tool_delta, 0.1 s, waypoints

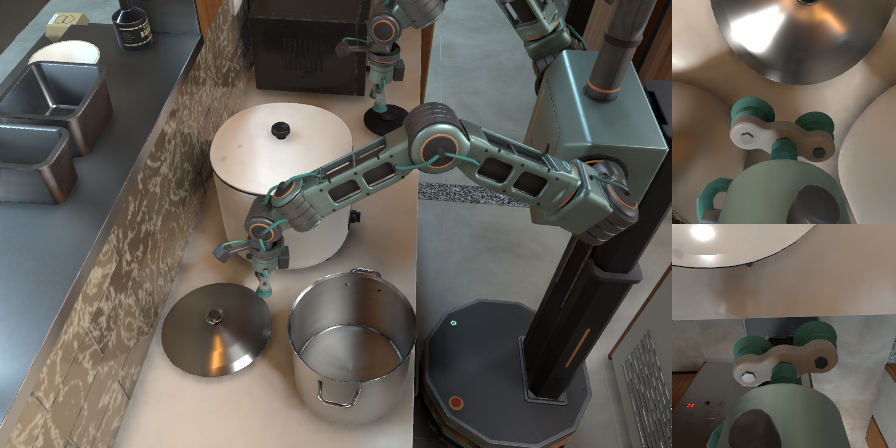R 95 773 1072, -3 100 0, -11 0 99, 40. L -148 967 717, -12 99 -2, -14 0 99, 40. Camera 1123, 0 74 67, 100 0 0

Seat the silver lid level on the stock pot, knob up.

R475506497499497498500 L516506521500504496500
